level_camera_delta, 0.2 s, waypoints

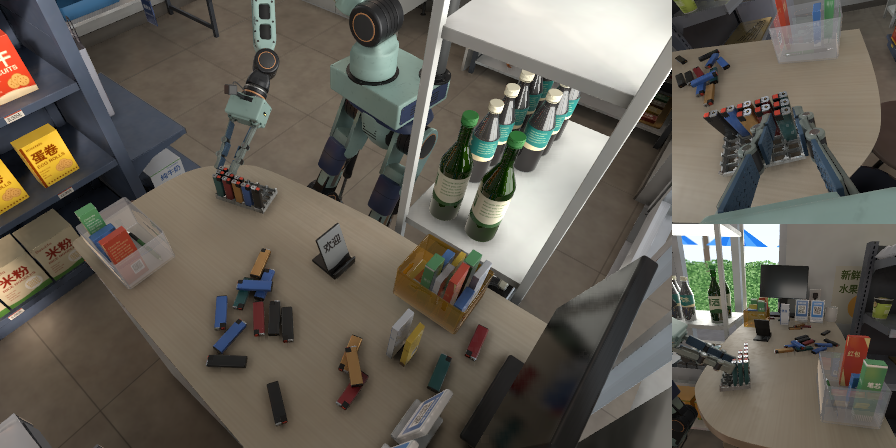R -275 788 842, -33 53 -78, -92 -1 39, 29. Base. Camera 866, 0 77 63, 100 0 0

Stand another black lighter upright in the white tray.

R507482506499500501505 B501500500
